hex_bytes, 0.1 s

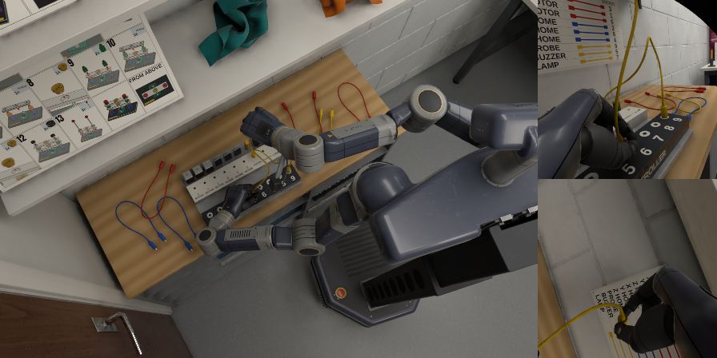R -33 1044 496, -9 86 50, -89 -30 35, 2, tips 15 35 124, 16 58 125, 7 45 63, -10 43 56, -22 41 51. L -30 1375 420, 61 68 41, -2 54 -84, 0, tips 14 -40 124, 17 -51 125, 7 -44 66, -10 -42 58, -22 -41 52. Base. Camera 1444, 1 95 32, 100 -1 0

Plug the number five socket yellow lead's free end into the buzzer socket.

800800800800800800FEE800800800800800800800800800800800800800800800800800800800800800E298008008008018077F18007FC81180180D80480B80880D800800800
